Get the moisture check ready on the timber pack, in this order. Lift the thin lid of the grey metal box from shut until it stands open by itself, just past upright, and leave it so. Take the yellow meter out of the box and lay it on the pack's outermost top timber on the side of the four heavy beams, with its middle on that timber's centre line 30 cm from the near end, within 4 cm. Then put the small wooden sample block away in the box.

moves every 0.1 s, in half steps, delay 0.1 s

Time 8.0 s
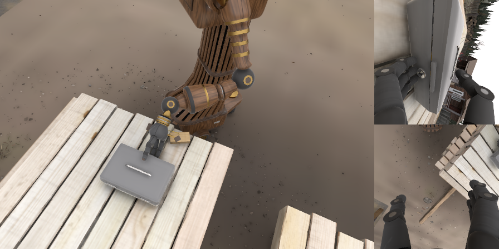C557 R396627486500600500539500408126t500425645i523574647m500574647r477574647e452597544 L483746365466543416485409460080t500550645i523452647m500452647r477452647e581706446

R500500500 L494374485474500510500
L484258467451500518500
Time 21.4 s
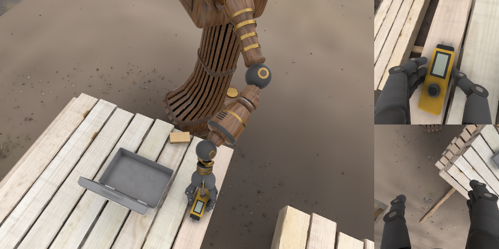C557 R396627486500600500539500408126t500425645i523574647m500574647r477574647e452598544 L538755323503583444402514516055t500541648i523458651m500468650r477456651e584676420

Lt500530497i500461485m500466496r500463485
Lt500528495i500486492
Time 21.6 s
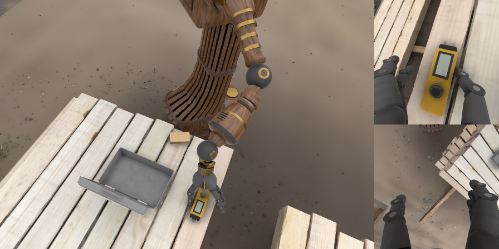C557 R396627486500600500539500408126t500425645i523574647m500574647r477574647e452598544 L540755323503583444402514516094t500550651i523412640m500438650r477412640e584676420

Lt500527492i500492494m500492497r500489491
R492502500 L483506505t500528490i500494495
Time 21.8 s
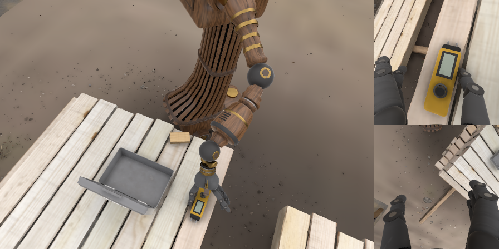C557 R398626486500600500539500408126t500425645i523574647m500574647r477574647e453598544 L541755323503583444402513515109t500555652i523406636m500428648r477406636e585675420

L478506504t500529488i500493494
R494492500e501490502 L480498504t500533487e495500504
